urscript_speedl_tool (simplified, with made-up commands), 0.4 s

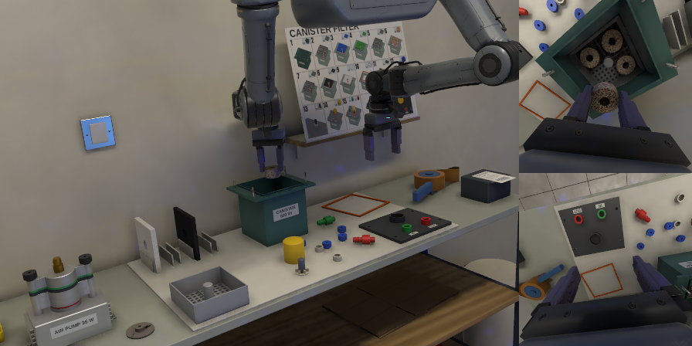R 330 413 1569, 0 100 0, -86 0 -52, 94. L -3 442 1620, 0 100 0, -97 0 22, 47. Base. Camera 651, -3 27 96, 100 9 0

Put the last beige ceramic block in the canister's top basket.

right: speedl(in_tool([0.000, 0.000, 0.000, 0.00, 0.00, 0.00]), a=5)
right: rq_move(0)
left: speedl(in_tool([0.001, -0.003, 0.015, 0.00, 0.00, 0.00]), a=5)
left: rq_move(147)
set_base([0.000, 0.000, 0.000])
